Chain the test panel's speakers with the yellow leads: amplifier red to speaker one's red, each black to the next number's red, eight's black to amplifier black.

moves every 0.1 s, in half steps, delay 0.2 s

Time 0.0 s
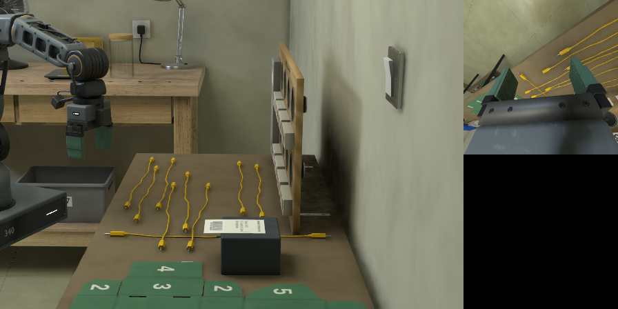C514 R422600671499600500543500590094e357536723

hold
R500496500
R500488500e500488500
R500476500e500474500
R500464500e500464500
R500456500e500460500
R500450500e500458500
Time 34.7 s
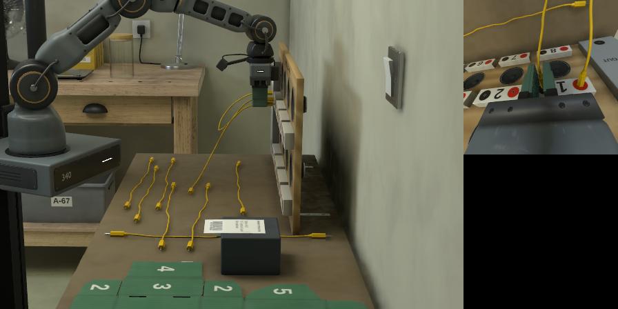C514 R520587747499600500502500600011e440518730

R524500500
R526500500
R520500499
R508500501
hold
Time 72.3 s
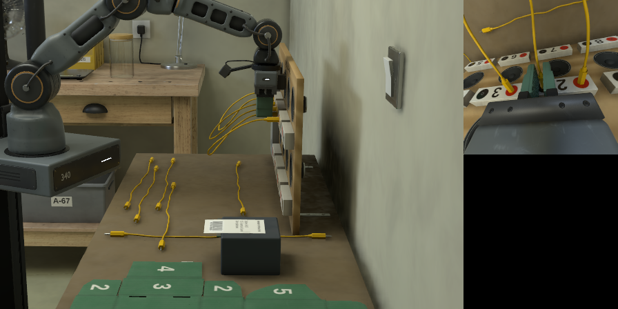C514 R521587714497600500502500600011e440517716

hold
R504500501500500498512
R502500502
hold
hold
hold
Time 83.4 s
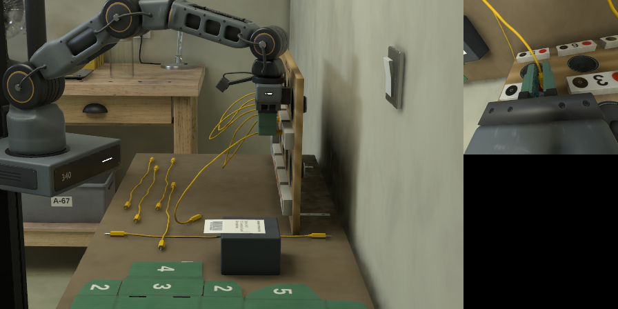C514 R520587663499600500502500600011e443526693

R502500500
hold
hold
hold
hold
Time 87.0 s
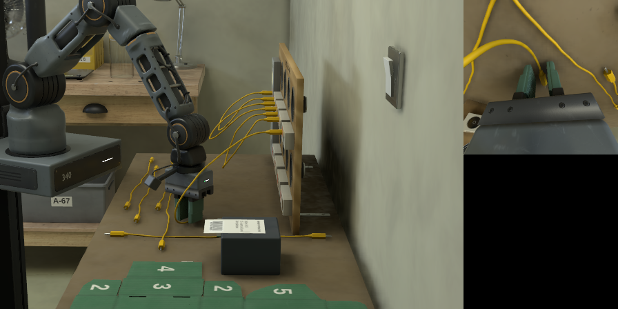C514 R478635654500600500420500559023e433520684

hold
R500502500500500500477
hold
hold
hold
hold
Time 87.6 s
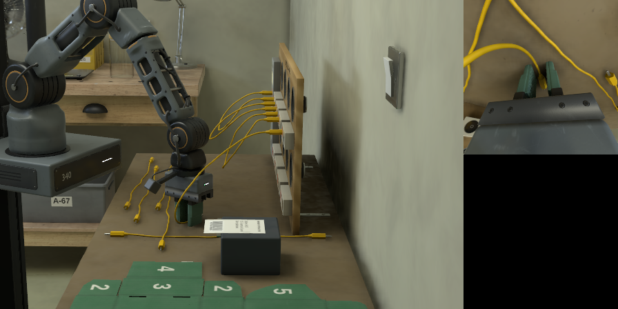C514 R478635655500600500420500559012e433520684

hold
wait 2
R502484498
R504464499500502498500
R510438511500512500500
R520418523500524502500
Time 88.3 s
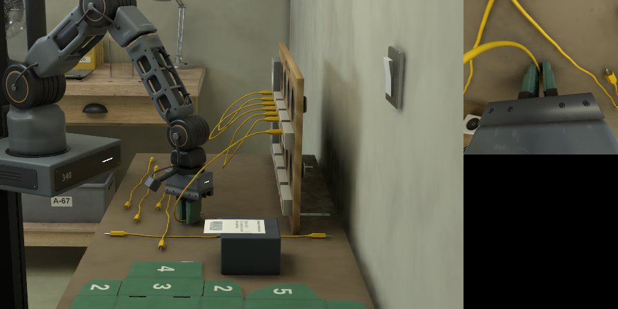C514 R478630655501600500421500561011e431518685

R530414534502538502500
R537420543502548502500
R542424548500550502500
R544426550500550502500
R544426550500552500500
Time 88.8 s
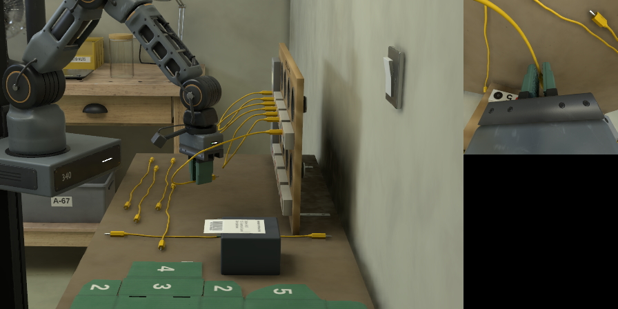C514 R488607666499600500451499587011e427509694

R546430549500552498500
R550432549500552498500
R556436544500548500500
R566452532502536500500
R572474519502522498500
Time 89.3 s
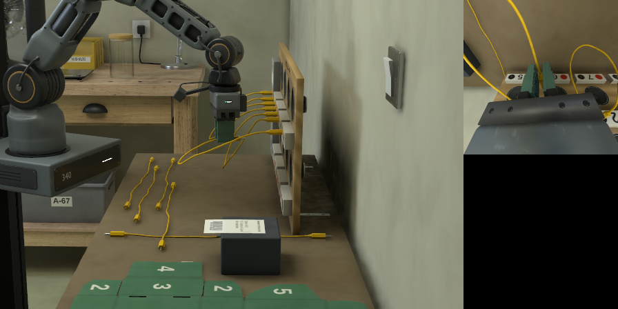C514 R500590678499600499493501600011e427507702

R560490507
R541498502500502500500
R520500499
hold
hold
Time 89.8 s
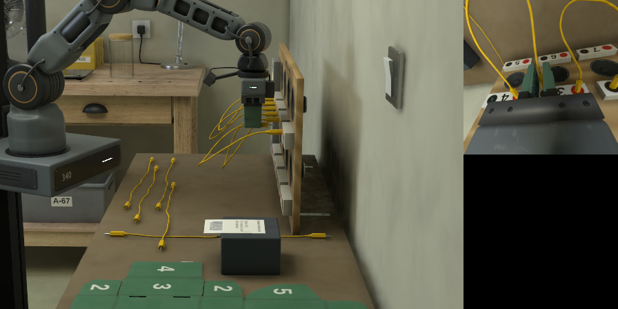C514 R514586680499600500503500600011e435514702

hold
R508502499
R516502499
R520502501500498500500
R520502499
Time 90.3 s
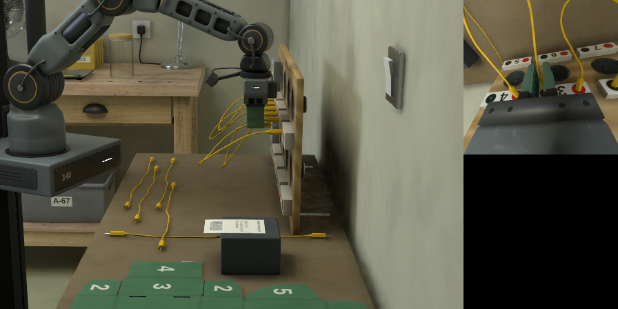C514 R515586680499600500503500600011e437515702

R518500499
R518500501
R518500501
R520500501
R520500499
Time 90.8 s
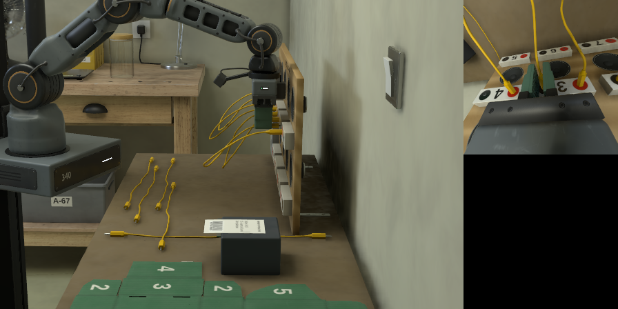C514 R519587680499600500502500600011e440519701

R524502500
R518502499
R508502501
R504500499
hold
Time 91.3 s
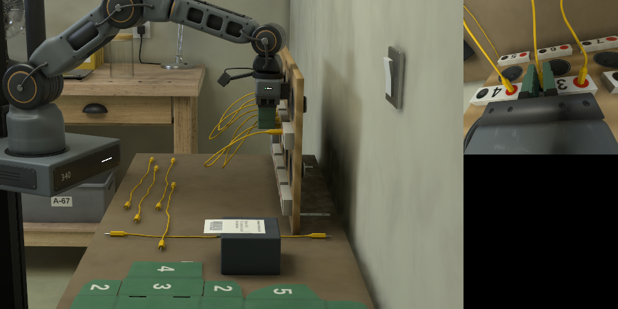C514 R520587680498600500502500600011e441521701

hold
R504500501500500498512
R502500500
hold
hold
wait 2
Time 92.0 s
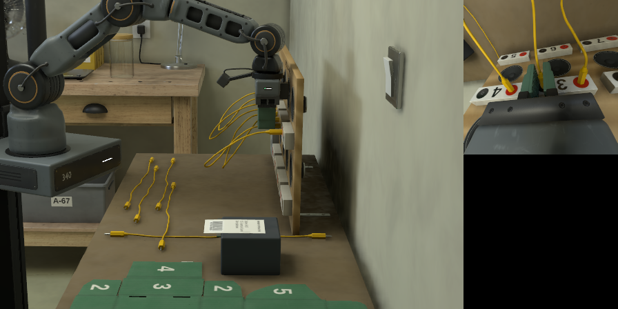C514 R521587680499600500502500600021e441520701

hold
hold
R494484501500500500495
R486466504502502500500
R466452516506508501500
R448450529512516502500
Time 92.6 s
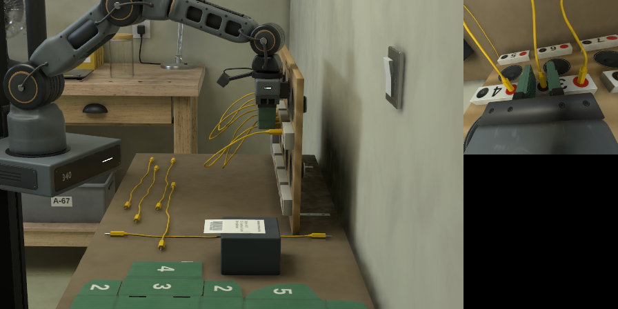C514 R520584680500600500502500600023e439518702

R429474548526532510500
R416506560537546518500
R411536551541552528500
R409554537542552534500
R409564527541552540500
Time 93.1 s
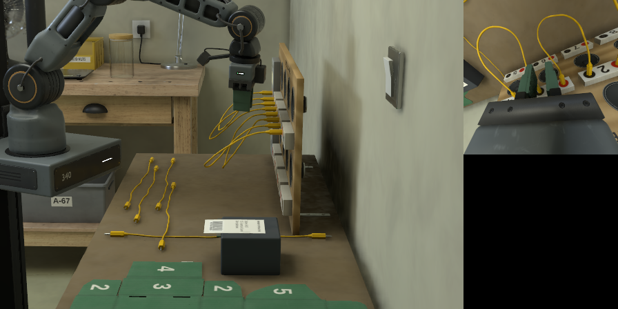C514 R502579691494597523530480593018e427506703

R409566525539550542500
R411568524535550543500
R415568526533550543500
R427572526533552543500
R441576524531554544500
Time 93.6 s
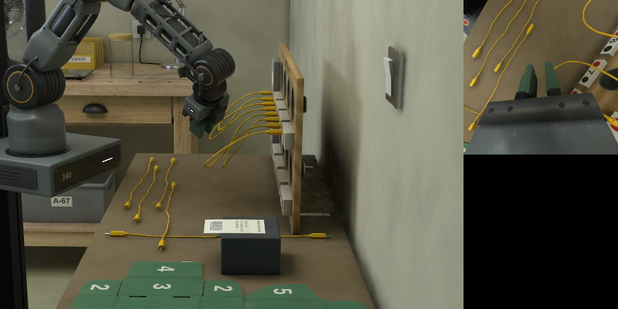C514 R478596699481577561578474557018e426508696

R461578520529550540500
R479572520523544533500
R489556522514528522500
R495536521506512509500
R498518514500504502500
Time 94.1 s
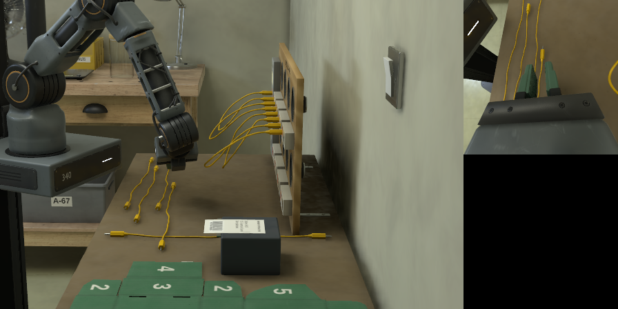C514 R466617706492551586600499510018e433519685

R499506504500502500500
hold
hold
R498508523500502500500
R495518545500506500500
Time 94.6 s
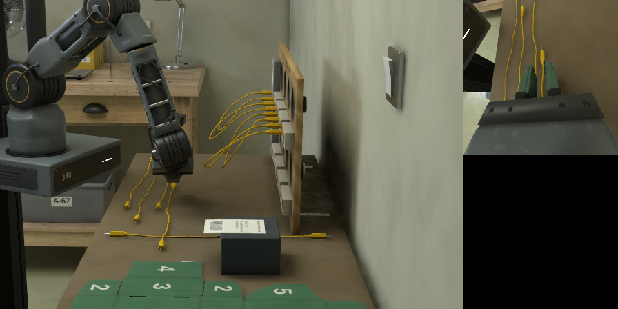C514 R466620708494550586600500507018e434521685

R495526558500506500500
R499530555500504500500
R499532545
R499528531500502500500
R503518516
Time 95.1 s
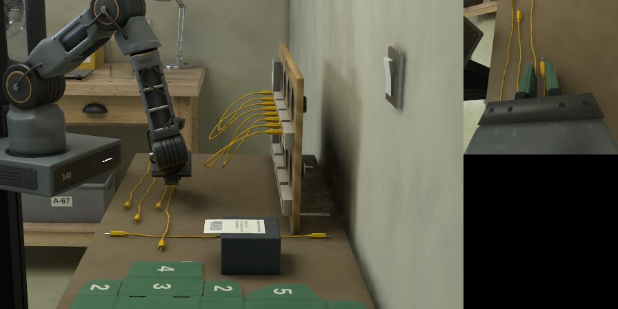C514 R465626720497550587600500504018e439523690

R507508505
R506510499
R504514499
R502510500
hold
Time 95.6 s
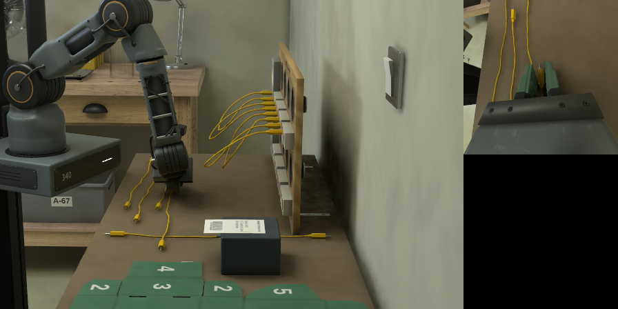C514 R466631723497550587600500503018e442526691

R500504500498500500482
hold
hold
hold
hold
hold
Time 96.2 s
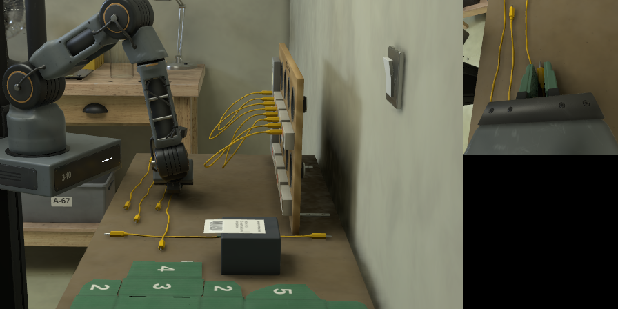C514 R466631723498550587600500503012e442526691

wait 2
R500486500
R504466497500504502500
R509452482501516506500
R518452463502530512500
R527464441505546519500
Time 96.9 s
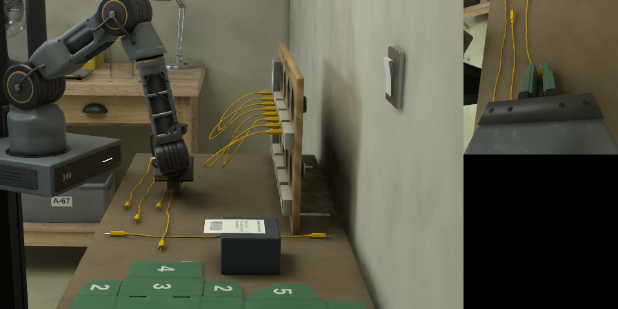C514 R467626723499550587600501500011e438521691

R532480424508558525500
R535490413510566527500
R533496412512566526500
R526500411516566526500
R522502409520568523500
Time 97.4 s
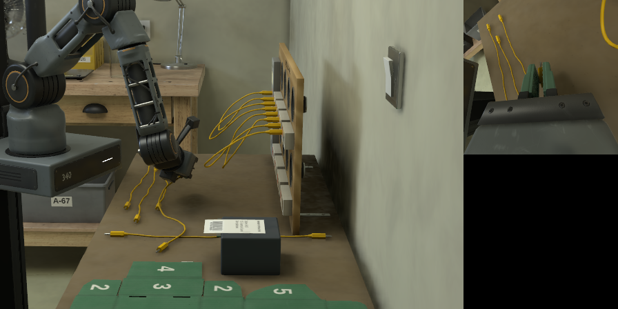C514 R476619701536547581582526449011e430518681

R518502410522566523500
R516502412526564522500
R519502416531564517500
R526500419536564512500
R539500425537558506500
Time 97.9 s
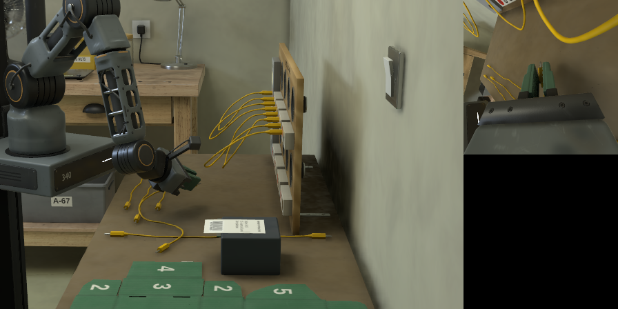C514 R481619676570542558531556423011e424521672

R556500434535550503500
R586500454523534502500
R610500476510516500500
R616500494
R606500501
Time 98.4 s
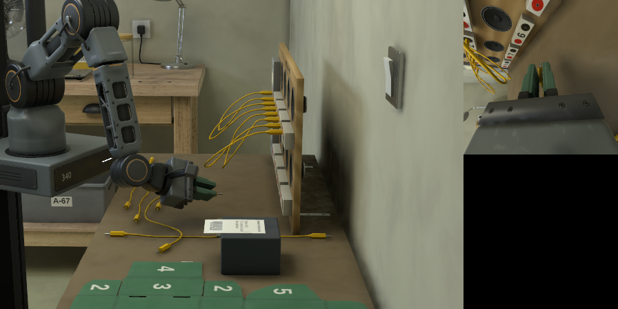C514 R500619661587532537500576435011e429528670

R582498503
R556498505
R529498503
R509500503500500498500
hold
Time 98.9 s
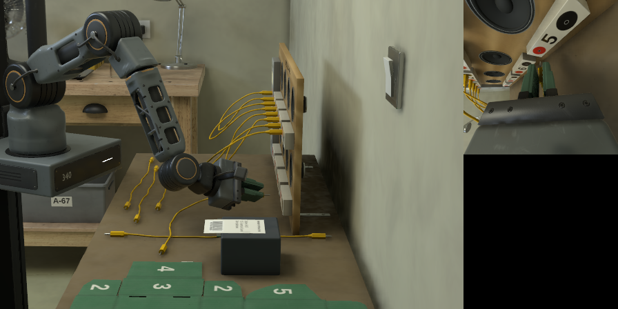C514 R519619661587532537500576435011e437535673

R500500502
hold
hold
R508500501
R516498497
R518498497500502502500
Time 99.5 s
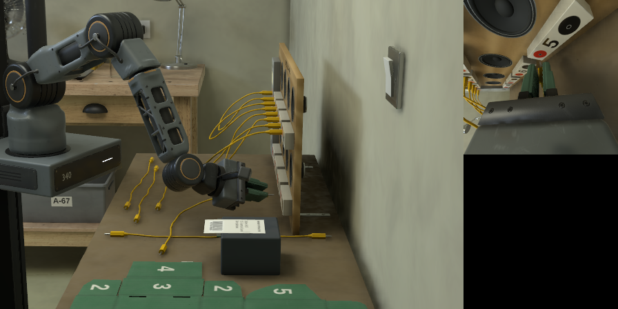C514 R520619662588531537501576435011e437535674

R514500500
R514500500500500500500
R512502500
R508500501
hold
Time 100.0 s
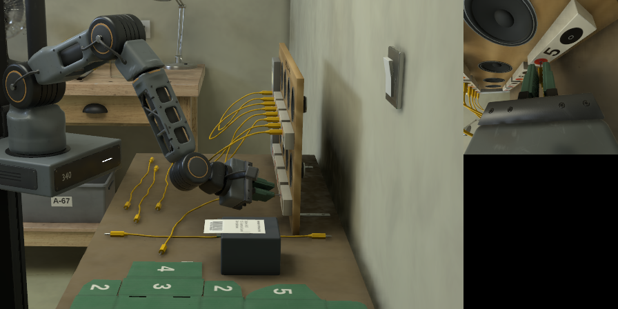C514 R524619661587532537500576435011e439537674

hold
R514498500
R524498500
R524498500
R524498500
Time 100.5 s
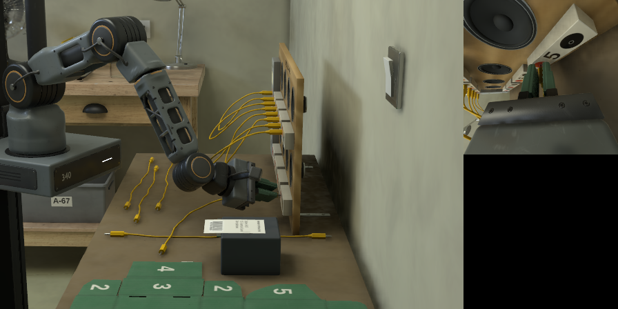C514 R526619661587532537500576435011e439538674

R516498499
R504498499
R502498500
hold
hold
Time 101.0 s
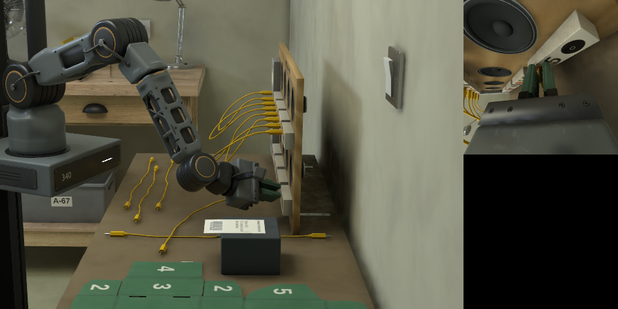C514 R527619661587532537500576435011e440538674

R502498502500502498512
hold
hold
R500500500
hold
hold
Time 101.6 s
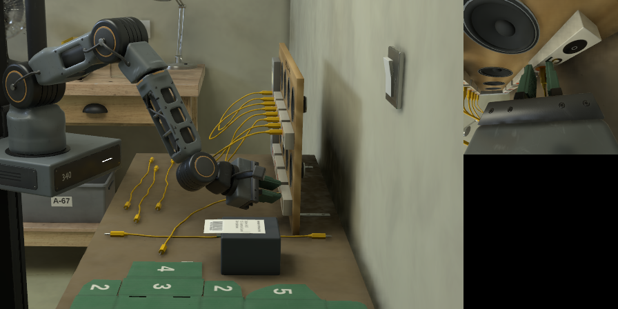C514 R527619661588532536500576435023e440538675

hold
hold
R483496497
R462490492
R436486490
R413488490
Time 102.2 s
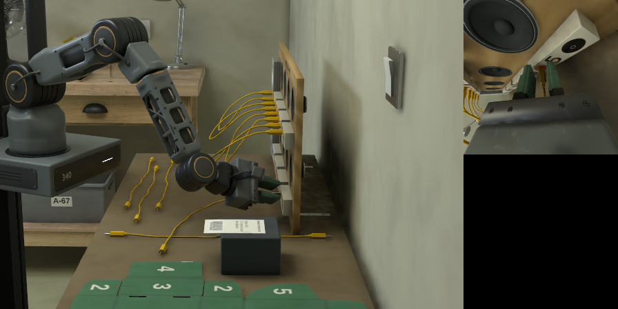C514 R523618660588532536500576435023e438535674

R394490495500498500500
R382492498
R381496501
R387498502496496501500
R414494491482482501500
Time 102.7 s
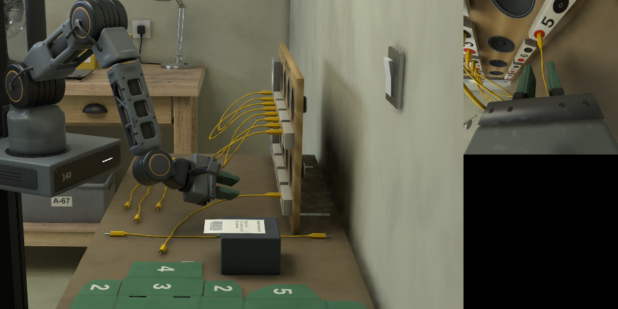C514 R497616659588532536500575434023e425524669

R442488479468466501500
R462488464452452502500
R470490452440444504500
R475490445436440506500
R477492443436440508500
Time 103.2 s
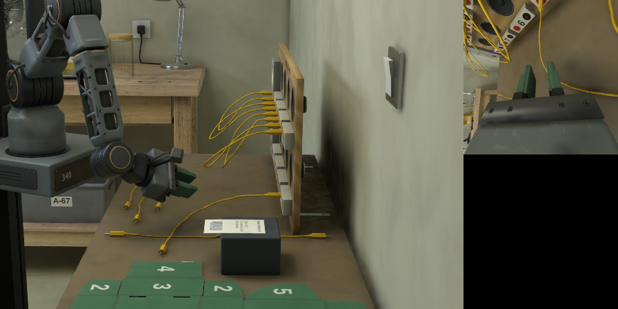C514 R478613652573548549524548416023e415519667

R478494441437440512500
R478494439437440514500
R480498436438440516500
R481500434440440520500
R483504432443438521500
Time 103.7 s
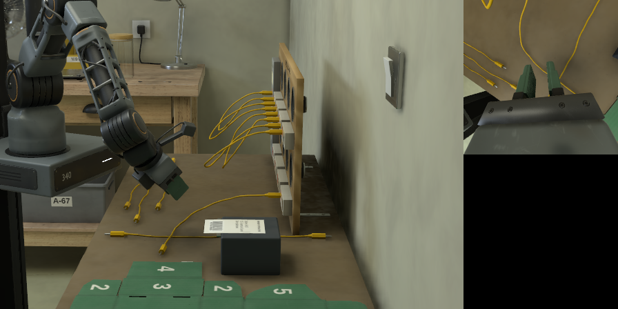C514 R472612637541580543565507425023e415517669

R485508432445438523500
R488516435451442524500
R491524445457448523500
R494534464472466517500
R497536484487484508500
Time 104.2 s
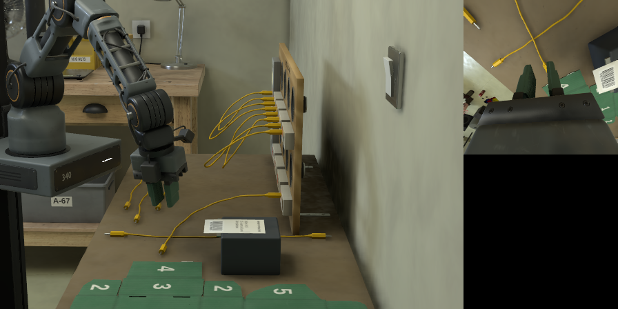C514 R467614618507599510596496472023e420520669

R499524496494494503500
R500508500
hold
hold
R501518504500498500500
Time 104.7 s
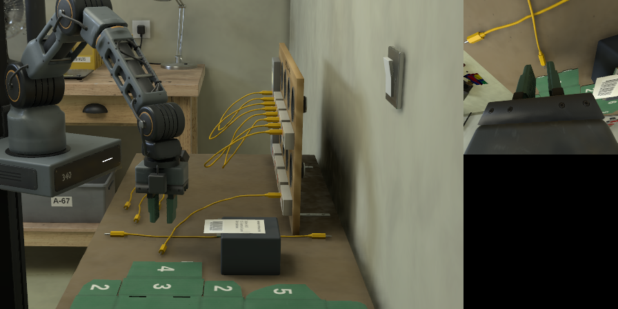C514 R467620614500600500599500484023e422522668

R502536510500494500500
R502548510502494502500
R501548508500496500500
R501546504500498500500
R500538502
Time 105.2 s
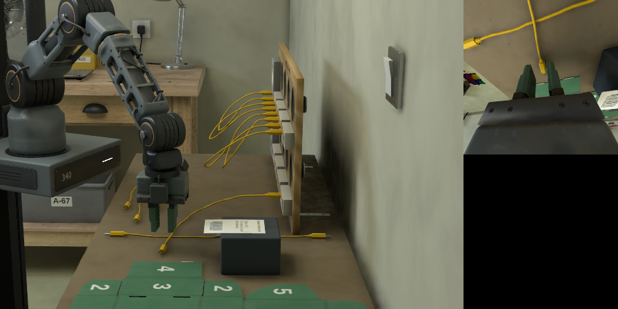C514 R467628616500600501599501488023e424527667

R500526500
R500516500
R500508500
R500504500500500500477
hold
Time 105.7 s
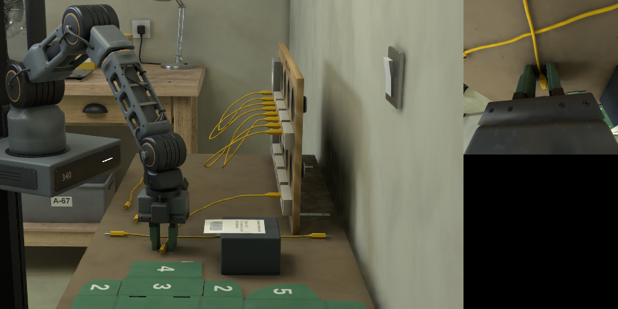C514 R467635616500600500599500488023e426530665

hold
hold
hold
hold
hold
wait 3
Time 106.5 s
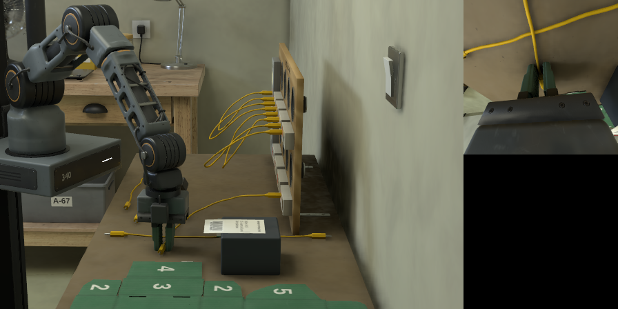C514 R467635616499600500599501488011e426530665

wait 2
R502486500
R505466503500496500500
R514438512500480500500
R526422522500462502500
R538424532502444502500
